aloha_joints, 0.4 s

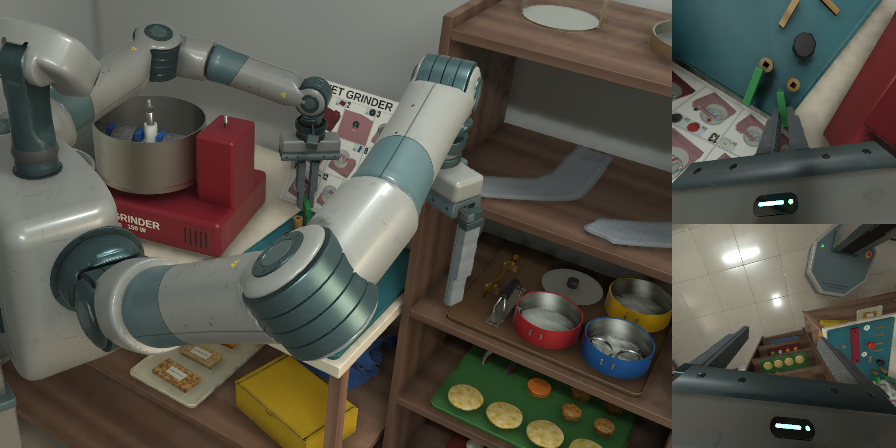R joints -1 121 29 108 -51 102 -149, 400 -451 385, 0 0 -100, 0 100 0, 128. L joints 100 31 -109 80 -79 79 -68, 699 214 54, -1 2 -100, -91 42 2, 13. Torso joints 624. Base. Camera -260 -1080 1012, 54 66 -53, 80 -60 7
[1.754, 0.534, -1.907, 1.405, -1.376, 1.377, -1.185, 0.10, -0.025, 2.119, 0.505, 1.888, -0.889, 1.780, -2.597, 1.00, 0.624, 0.000, 0.000, 0.000]

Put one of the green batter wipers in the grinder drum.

[1.772, 0.535, -1.900, 1.405, -1.364, 1.398, -1.186, 0.00, -0.025, 2.118, 0.505, 1.889, -0.889, 1.780, -2.597, 1.00, 0.624, 0.000, 0.000, 0.000]
